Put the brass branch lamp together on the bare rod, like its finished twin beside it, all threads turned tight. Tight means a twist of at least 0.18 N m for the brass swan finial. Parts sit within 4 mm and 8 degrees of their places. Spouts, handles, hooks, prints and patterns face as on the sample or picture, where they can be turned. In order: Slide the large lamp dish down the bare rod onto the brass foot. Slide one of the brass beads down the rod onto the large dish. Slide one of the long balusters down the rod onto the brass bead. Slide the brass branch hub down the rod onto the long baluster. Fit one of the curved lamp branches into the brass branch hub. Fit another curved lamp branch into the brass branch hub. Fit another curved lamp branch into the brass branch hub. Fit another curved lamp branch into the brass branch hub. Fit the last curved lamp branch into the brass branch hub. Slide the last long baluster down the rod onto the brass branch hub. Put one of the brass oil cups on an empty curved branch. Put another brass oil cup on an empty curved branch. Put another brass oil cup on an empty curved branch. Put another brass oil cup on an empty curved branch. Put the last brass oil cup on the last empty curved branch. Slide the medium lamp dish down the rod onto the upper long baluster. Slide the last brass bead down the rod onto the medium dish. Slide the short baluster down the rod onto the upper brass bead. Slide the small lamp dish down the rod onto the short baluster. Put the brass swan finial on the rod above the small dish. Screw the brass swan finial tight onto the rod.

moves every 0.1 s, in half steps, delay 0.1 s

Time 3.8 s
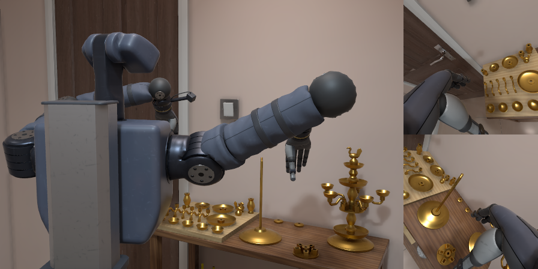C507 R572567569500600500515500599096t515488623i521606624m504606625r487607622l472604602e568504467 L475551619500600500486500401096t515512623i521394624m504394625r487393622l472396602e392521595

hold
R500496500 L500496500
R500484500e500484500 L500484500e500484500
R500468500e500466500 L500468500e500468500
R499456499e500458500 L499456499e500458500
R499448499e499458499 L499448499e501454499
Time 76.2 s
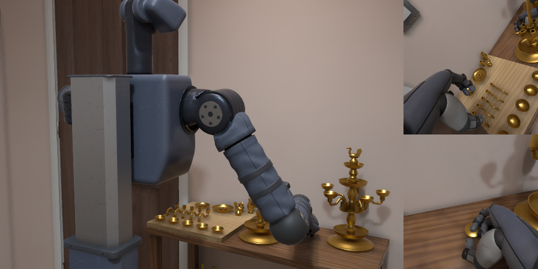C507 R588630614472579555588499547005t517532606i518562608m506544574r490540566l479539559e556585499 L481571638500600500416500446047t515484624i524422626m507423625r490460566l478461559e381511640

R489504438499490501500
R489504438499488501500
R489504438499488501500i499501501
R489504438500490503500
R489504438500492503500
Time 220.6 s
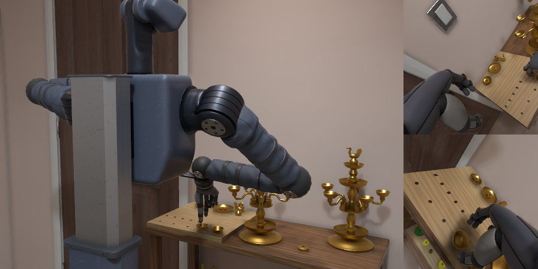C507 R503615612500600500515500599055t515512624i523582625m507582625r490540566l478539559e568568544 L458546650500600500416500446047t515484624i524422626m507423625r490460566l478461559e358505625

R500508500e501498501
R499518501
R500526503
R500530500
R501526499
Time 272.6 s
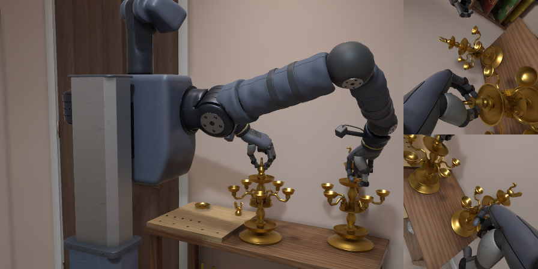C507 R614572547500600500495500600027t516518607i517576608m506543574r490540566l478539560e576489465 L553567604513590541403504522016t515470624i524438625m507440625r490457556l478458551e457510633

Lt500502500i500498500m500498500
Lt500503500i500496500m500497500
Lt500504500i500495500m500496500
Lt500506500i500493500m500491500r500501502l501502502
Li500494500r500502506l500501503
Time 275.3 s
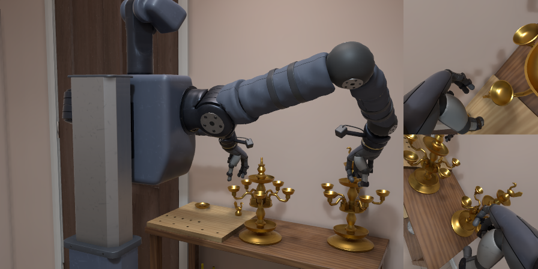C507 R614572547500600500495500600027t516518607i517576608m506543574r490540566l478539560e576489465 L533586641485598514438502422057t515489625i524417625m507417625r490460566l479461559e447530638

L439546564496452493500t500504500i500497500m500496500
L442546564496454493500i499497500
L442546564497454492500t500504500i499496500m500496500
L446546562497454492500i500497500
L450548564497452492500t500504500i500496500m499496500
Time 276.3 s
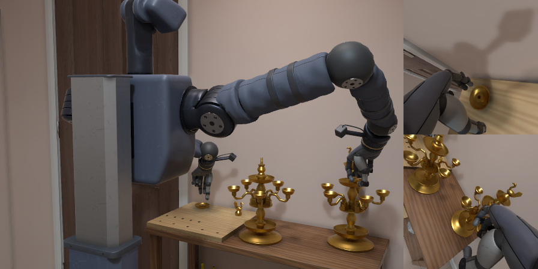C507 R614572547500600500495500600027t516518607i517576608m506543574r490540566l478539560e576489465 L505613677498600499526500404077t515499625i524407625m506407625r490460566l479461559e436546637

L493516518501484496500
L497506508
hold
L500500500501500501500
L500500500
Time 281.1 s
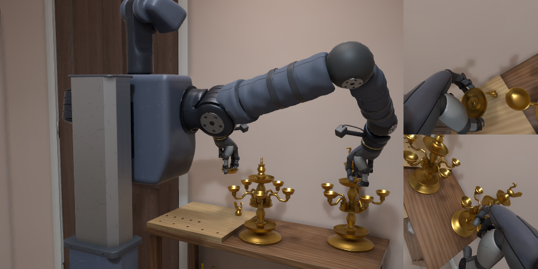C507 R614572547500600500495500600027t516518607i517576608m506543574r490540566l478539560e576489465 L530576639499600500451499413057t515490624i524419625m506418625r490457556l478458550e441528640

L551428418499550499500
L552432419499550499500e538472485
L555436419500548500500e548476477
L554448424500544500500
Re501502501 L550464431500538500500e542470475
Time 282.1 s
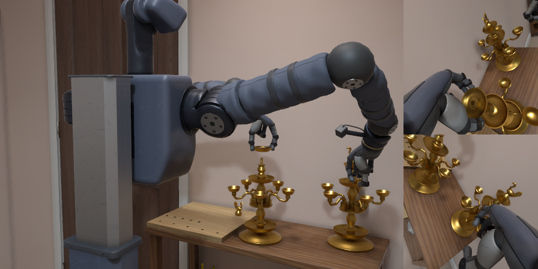C507 R614572547500600500495500600027t516518607i517576608m506543574r490540566l478539560e576489465 L554551604498600501407498464057t515490624i524419625m506418625r490457556l478458550e460510631

hold
L499510501497500497500e497502503
L497522500496498496500e490502507
L497524500e492502506
L499520501e494496503
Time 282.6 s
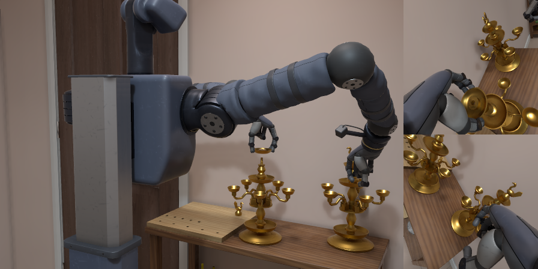C507 R614572547500600500495500600027t516518607i517576608m506543574r490540566l478539560e576489465 L554554604500600499407499463057t515490624i524419625m506418625r490457556l478458550e458511632

L499518501e500498500
L500512500
hold
hold
hold
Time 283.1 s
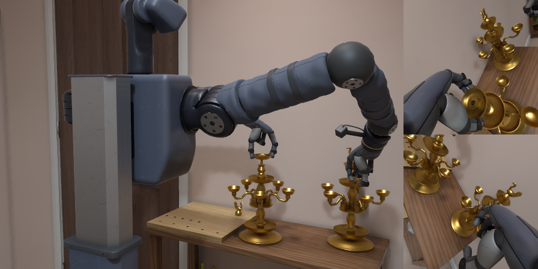C507 R614572547500600500495500600027t516518607i517576608m506543574r490540566l478539560e576489465 L554558604500600499407499463057t515490624i524419625m506418625r490457556l478458550e458511632

hold
L499506499
L499512499
L500514500
L499514501
L499516501
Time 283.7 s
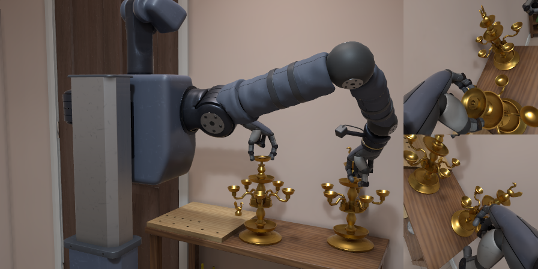C507 R614572547500600500495500600027t516518607i517576608m506543574r490540566l478539560e576489465 L554560604500600499407499463057t515490624i524419625m506418625r490457556l478458550e458512632

L500514500
hold
Lt502489499i498507499
hold
hold
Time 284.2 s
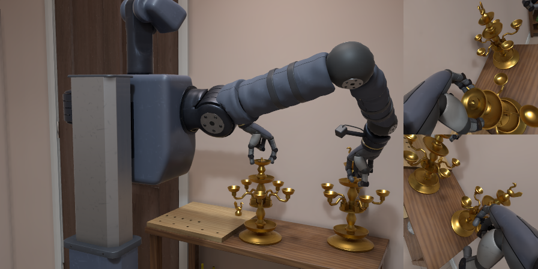C507 R614572547500600500495500600027t516518607i517576608m506543574r490540566l478539560e576489465 L554563604500600499407499463057t515490624i524419625m506419625r490457556l478458550e458513632

L500500500t500494500i500503500m500503500
Lt499500500i501500500m500499500
Lt499501500i501498500m500498500
Lt500502500i500497500m500497500
Lt500503500i500496500m500496500
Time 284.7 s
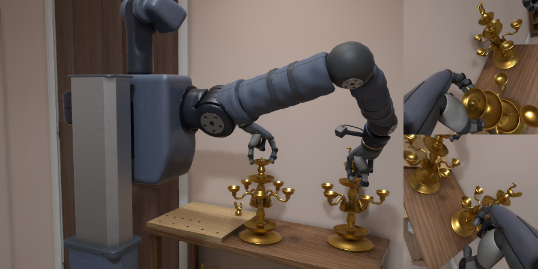C507 R614572547500600500495500600027t516518607i517576608m506543574r490540566l478539560e576489465 L554563604500600499407499463060t515492624i524418625m506417625r490457556l478458550e458513632

Lt500507500i500492500m500492500r500501502l500501501
Li500492500m500492500r500504503l501502505
Lr500501505l500501504
Lt500501500r500501504l501502504
Lr500499505l501501504
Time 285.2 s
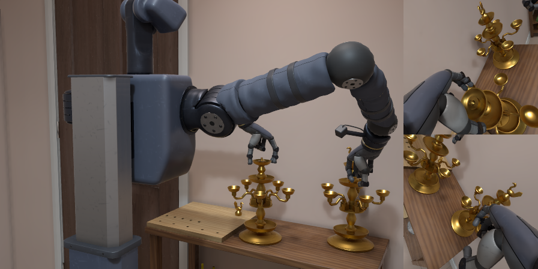C507 R614572547500600500495500600027t516518607i517576608m506543574r490540566l478539560e576489465 L554563604500600499407499463076t515499624i524408625m506408625r490460559l478460554e458513632

Ll501501504
Lr500500503
L497494500
L497484500r500501501l500500501
L493476504r500500501
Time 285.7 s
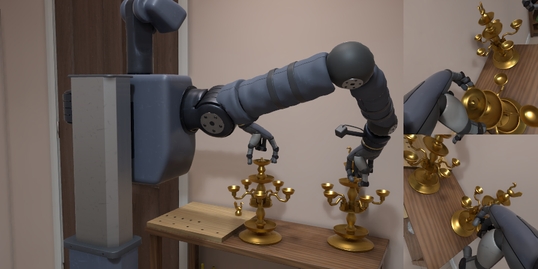C507 R614572547500600500495500600027t516518607i517576608m506543574r490540566l478539560e576489465 L554563604500600499407499463077t515499624i524408625m506408625r490459565l479461559e458513633

L482476510r500500501
L459480518500498500500
L432480531
L412480542500496500500
L399482549500494500500
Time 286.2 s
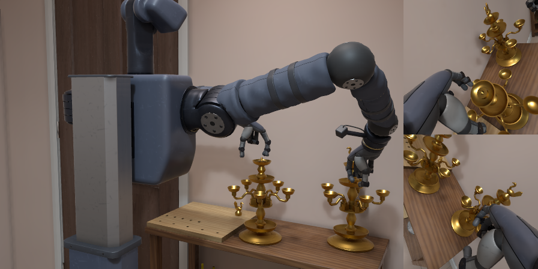C507 R614572547500600500495500600027t516518607i517576608m506543574r490540566l478539560e576489465 L545557608500600499408500462077t515499624i524408625m506408625r490460566l479461560e450510637

L394484552500494500500
L394486552500494503500
L394486552500494503500
L392488554500494500500
L392488554500494500500
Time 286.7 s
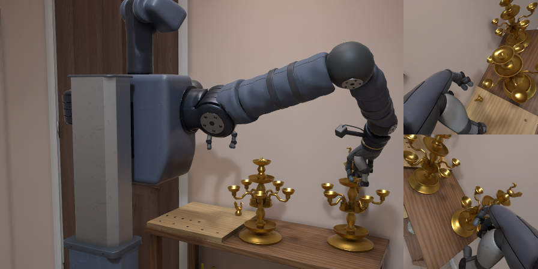C507 R614572547500600500495500600027t516518607i517576608m506543574r490540566l478539560e576490465 L517552623500600499410500457077t515499624i524408625m506408625r490460566l479461560e420508646

L392490554500494503500
L392488551500494503500
L394488549500494500500
L394488549500494500500
L392490548500494503500
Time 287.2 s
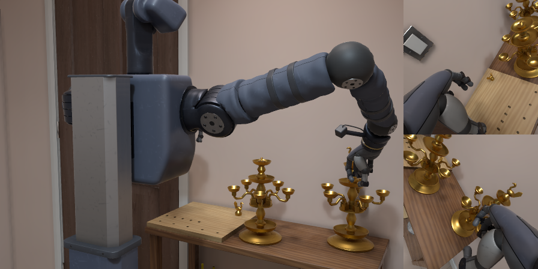C507 R614572547500600500495500600027t516518607i517576608m506543574r490540566l478539560e576490465 L487549637501600500413501451077t515499624i524408625m506408625r490460566l479461560e386509642

L398490545500494503500
L411492538500494500500
L433494530500496500500
L458496520501496501500
L477498511
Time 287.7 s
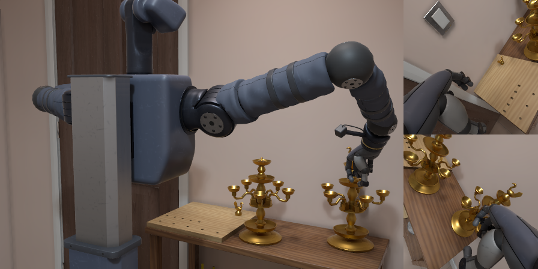C507 R614571547500600500495500600027t516518607i517576608m506543574r490540566l478539560e576490465 L461547648501600500415501447077t515499624i524408625m506408625r490460566l479461560e361512628

hold
hold
hold
hold
R497500500501500501500
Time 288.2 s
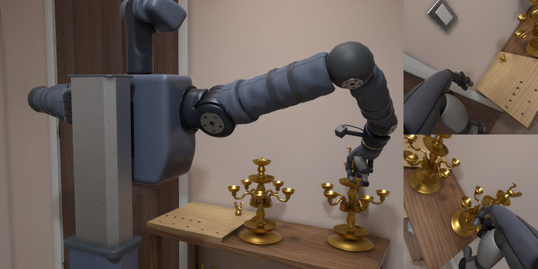C507 R614572547500600500495500600027t516518607i517576608m506543574r490540566l478539560e576489465 L459547650500600500416500446077t515499624i524408625m506408625r490460566l479461560e359512627

R494500503501500504500
R492502506501502504500e501512496
R490502510503502506500e501518493
R486502514504502507500e503520494
R482502516504502510500e504526493
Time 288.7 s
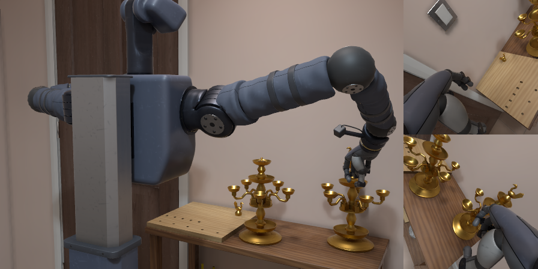C507 R612572549496600502497498600027t516518607i517576608m506543574r490540566l478539560e576492465 L459547650500600500416500446077t515499624i524408625m506408625r490460566l479461560e359512627

R477500520506502511500e504528493
R476500524506502511500e506530494
R472500528506500511500e507536496
R469498534506500514500e510536501
R466496537506500514500e511538506
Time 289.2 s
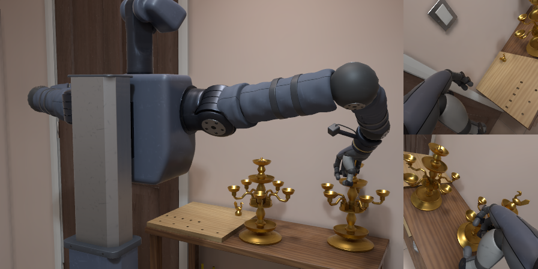C507 R604572555486599507498492600027t516518607i517576608m506543574r490540566l478539560e577500463 L459546650500600500416500446077t515499624i524408625m506408625r490460566l479461560e359512627

R465492541506498514500e511538506
R460488545504496513500e516534516
R457484548504496513500e516534516
R457480551503494511500e518534521
R457474551501494510500e523530528
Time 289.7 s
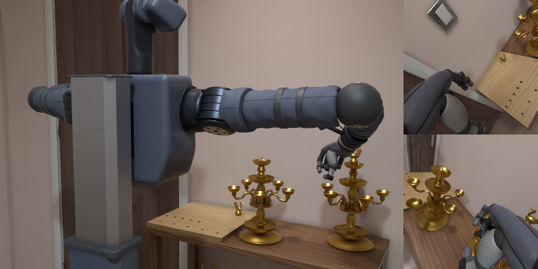C507 R593569568473596511497488599027t516518607i517576608m506543574r490540566l478539560e581510466 L459547650500600500416500446077t515499624i524408625m506408625r490460566l479461560e359512627

R456472549500494508500e521522530
R457468548500494506500e521516535
R459464547497492503500e520512537
R460460545497494500500 Le499494499
R462458541497494497500
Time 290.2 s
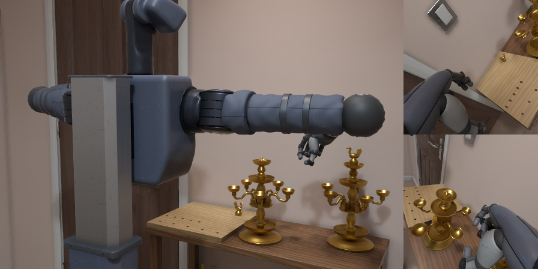C507 R581560581467594508491489599027t516518607i517576608m506543574r490540566l478539560e586516475 L459547650500600500416500446077t515499624i524408625m506408625r490460566l479461560e359513627

R465458538496496496500e517498540
R467456532496498493500
R472454528496498490500
R476456524494500489500
R480458523494502489500
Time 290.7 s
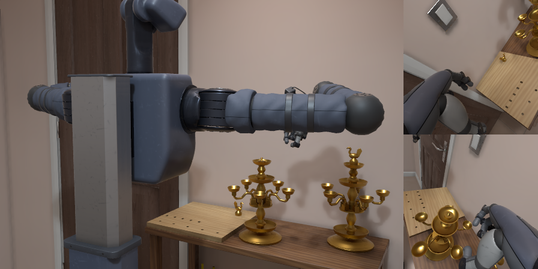C507 R573548590473596503488494599027t516518607i517576608m506543574r490540566l478539560e591515486 L459547650500600500416500446077t515499624i524408625m506408625r490460566l479461560e359511626

R484458518496504487500
R487458513497506486500
R491460508497506486500
R493462507497506486500e500468517
R497464506499508487500e484386490
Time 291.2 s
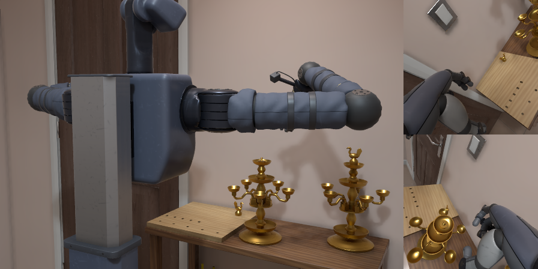C507 R570537594486599500492499600027t516518607i517576608m506543574r490540566l478539560e593514495 L459547650500600500416500446077t515499624i524408625m506408625r490460566l479461560e359511626

R499466504499508487500e482392487
R504462499500512486500e480408486
R510458496501514484500e482426487
R508464494501512487500e487454493
R503480497500506492500e494478500
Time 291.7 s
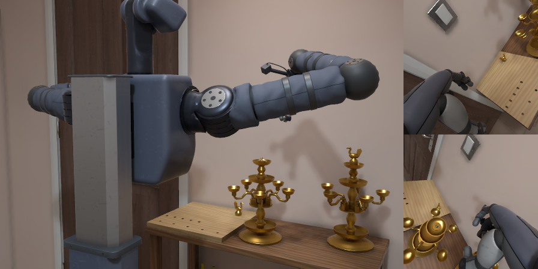C507 R570529595497600500499500600027t516518607i517576608m506543574r490540566l478539560e591496494 L459546650500600500416500446077t515499624i524408625m506408625r490460566l479461560e359512626

R503490500499504496500e497488500
R501494501500502497500
R500496500
hold
hold
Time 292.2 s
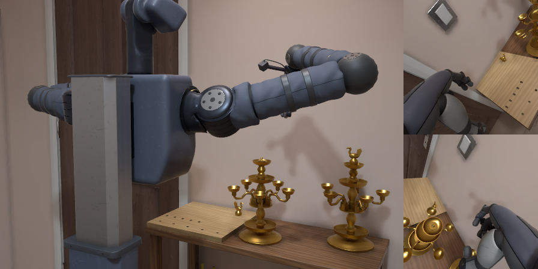C507 R570527595500600500502500600027t516518607i517576608m506543574r490540566l478539560e590493494 L459547650500600500416500446077t515499624i524408625m506408625r490460566l479461560e359512626

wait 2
Rt500499502i499502503m500500502
Rt501494510i500509512m499502516
Rt501484516i502520516m498516537
Rt499476513i506524511m499547545
Rt499479506i506514504m501558531
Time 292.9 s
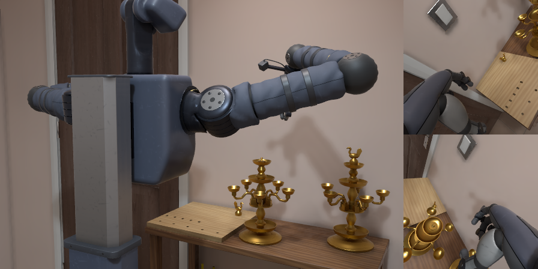C507 R570527595500600500502500600042t517510618i516589621m505546594r490540566l478539560e590493494 L459547650500600500416500446077t515499624i524408625m506408625r490460566l479461560e359512626

Ri505505500m502543511
Rt499495499i503503499m502521500
hold
R500500500m500502500
R499504504i500500501
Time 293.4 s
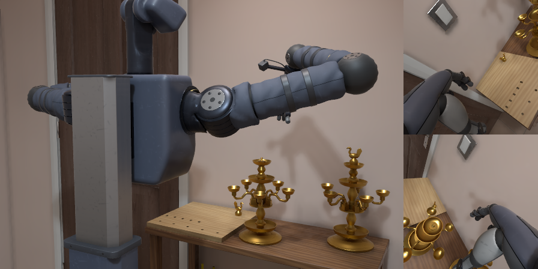C507 R570527595500600500502500600096t516489623i524606624m507606625r490540566l478539560e590493494 L459547650500600500416500446077t515499624i524408625m506408625r490460566l479461560e359512626

R497508508500502500500
R494516520500506500500t500502501i500497501m500497500
R490526533500508500500
R486536545500510500500t500506501m500499500
R483544554500514500500t500509502i500499500m500498501r500500499l501500499
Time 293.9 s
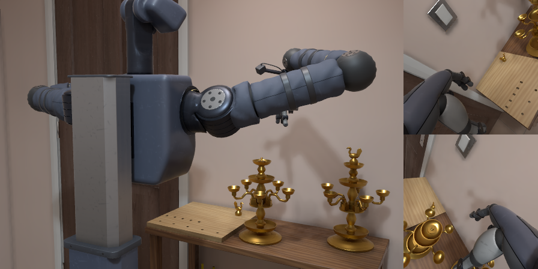C507 R569530599500600500505500600096t515489624i524602626m506604625r490540566l478539560e590491498 L459546649500600500416500446077t515499624i524408625m506408625r490460566l479461560e359512626

R482546555500514500500t500504500m500496500r501500500l501500500e501488561
R480546554500514500500t500502500i500499499m500495500r500500501
R482548552501514501500t500501500i500502499m500496500r500500501
R482550552503514500500m500496500
R477550551501516499500i501497498m500495500
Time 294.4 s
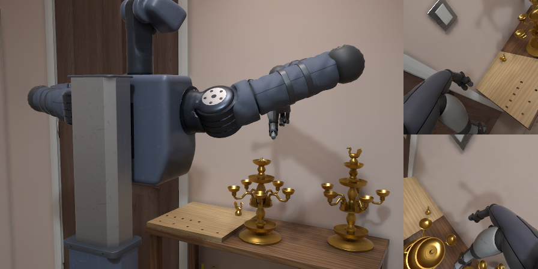C507 R564543614500600499518501598086t515496625i523595627m506599625r490540566l479539560e590486515 L459547650500600500416500446077t515499624i524408625m506408625r490460566l479461560e359512626

R476550549500516500500t500500499m500495500
R477552548500514500500t500502499i500507498m500495500e484496572
R479554547501514499500t500503500i500512499m500496500e481502572
R479554544501516499500t499504500m500495500e481508569
R477556542501516501500t499505500m500496500e479518572
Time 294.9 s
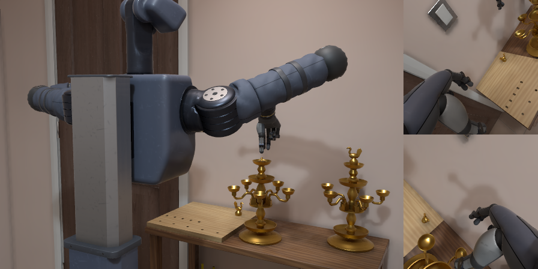C507 R558559629500600500533500594082t515500625i524603625m506591625r490540567l479539560e585486539 L459547650500600500416500446077t515499624i524408625m506408625r490460566l479461560e359512626

R477556542501516501500t500504500m500495500
R476556541500516500500t500504500m500496500
R477558540501516499500t500504500m500495500
R476560538501516499500t500504500
R476560535500518500500t500509500m500495500e467532561
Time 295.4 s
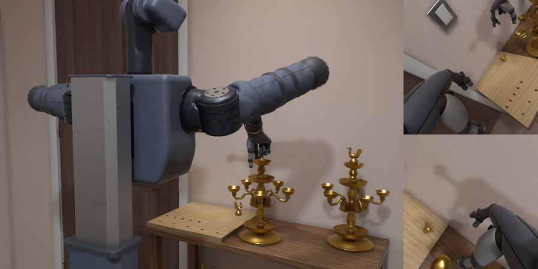C507 R552573639500600500546500589073t515506625i524602625m506584625r490540567l479539560e580492554 L459547650500600500416500446077t515499624i524408625m506408625r490460566l479461560e359512626

R477560534500518500500t500503500i500499500m500498499r500500499l500500499e466532557
R477562531500516500500m500497500l500501500e466540554
R477562528500516500500t500503500i500491500m500496500e466542548
R477564525501516499500t500509500i500494499m500496501e463550548
R477564525501518499500i500495498m500495500e462552544
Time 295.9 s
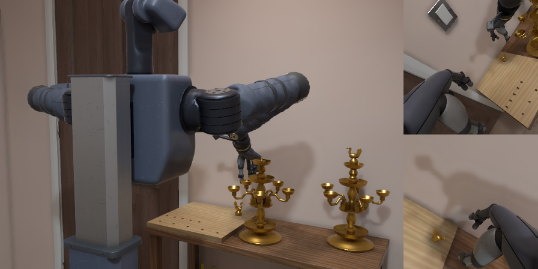C507 R545590649500600499560501580061t515511625i523597627m506579625r490540566l479539560e570502570 L459547650500600500416500446077t515499624i524408625m506408625r490460566l479461560e359512626

R477560523501516501500t500508500i500493499m500495500l500499500e462546538
R480554520500514500500t500502500i500489500e469550528
R484542513501512499500t500502500i500488500m500497500e479548518
R490528507501508499500t500502500i500488500e489538508 Le501504501
R496514504500504500500t500499500i500496500e497522500
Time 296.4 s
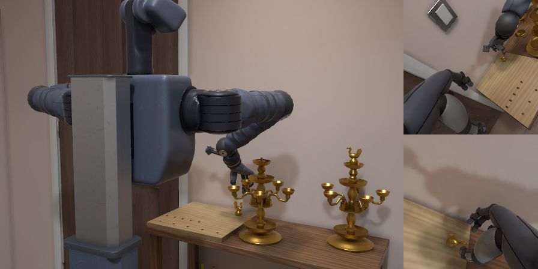C507 R540606654500600500571500571041t515521625i523581626m506572625r490540566l479539560e561516579 L459547650500600500416500446077t515499624i524408625m506408625r490460566l479461560e359512627

Rt500505499m500497499l500500499
Rt500501500i500496500m501500500l501500500
Rt500503500i500497500m500499500
Rt500507498i500494499m500497499r500500498l500501498
R500506500t500499500i500498500m500501500r500500501l500501500 L500500500
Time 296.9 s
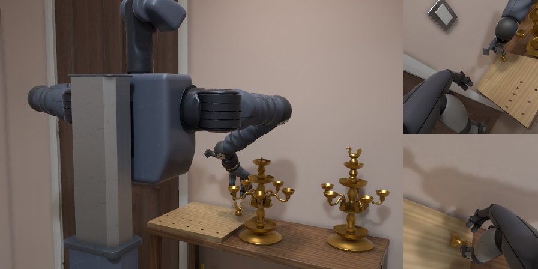C507 R539608655500600500572500569033t515524624i523573626m507570625r490540566l479539560e561519579 L459547650500600500416500446077t515499624i524408625m506408625r490460566l479461560e359512627

R500520500r500500501l500500501e504530493
R500534500e503552494
R503548500e500556492 Le499500499
R503546500e496548496
R500532500
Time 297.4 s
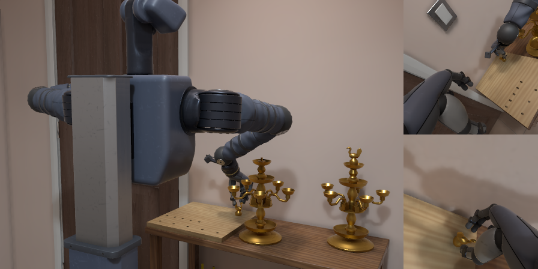C507 R539615655500600500572500569033t515523624i523571626m506571625r490540566l479539560e561528578 L459547650500600500416500446077t515499624i524408625m506408625r490460566l479461560e359512626

R497518500
R499506499
hold
hold
Rt500505500i500495500m500495500
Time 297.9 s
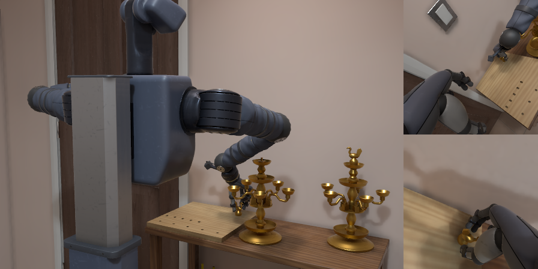C507 R539620655500600500572500569033t515523624i523571626m506571625r490540566l479539560e560532578 L459547650500600500416500446077t515499624i524408625m506408625r490460566l479461560e359512627

R500500500
Rt500505500i500494500m500495500
Rt500504500i500494500m500495500
Rt500504500i500494500m500495500
Rt500504500i500494500m500495500
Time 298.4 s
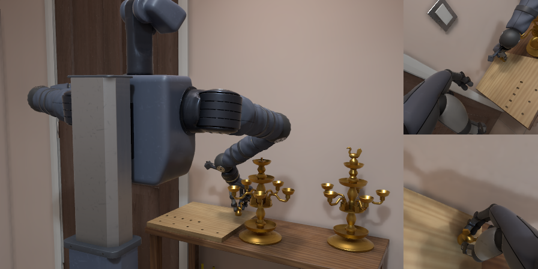C507 R539620655500600500572500569018t515530624i523562626m506563625r490540566l479539560e560532578 L459547650500600500416500446077t515499624i524408625m506408625r490460566l479461560e359512627

Rt500504500i500494500m500495500
Rt500501500i500498500m500499500
Rt500507498i499497499m500498499r500500499l500500499
Rt501514495i499494497m499495497r500500497l500500497
Rt502518494i499492497m499492497l501500497
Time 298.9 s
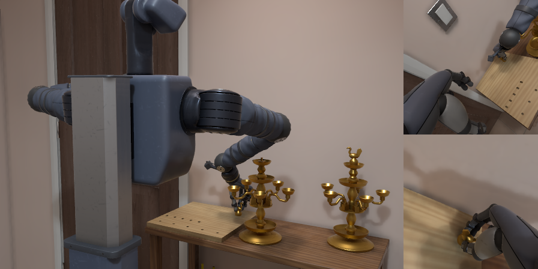C507 R539620655500600500572500569014t515531625i523559626m507561625r490540565l479539559e560532578 L459547650500600500416500446077t515499624i524408625m506408625r490460566l479461560e359512627

Rt501514495i499493497m499494497r500500497
Rt501511497i499494498m500495498r500500497l501501497
Rr500500497
Ri499495498r500500497l500500498
Rr500500497l500500498
hold
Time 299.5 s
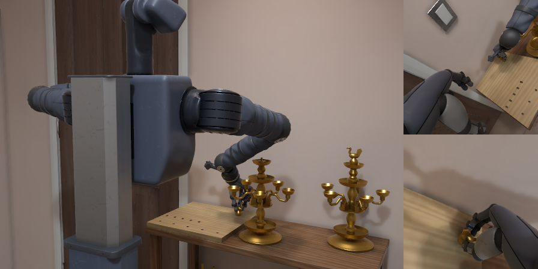C507 R539620655500600500572500569013t515532624i524559625m506560625r490540560l479540554e560532578 L459547650500600500416500446077t515499624i524408625m506408625r490460566l479461560e359512627

R500494500
R500482500r500501498l500501498
R500470500
R500464500
R501460499i499494498r499501499l500501499
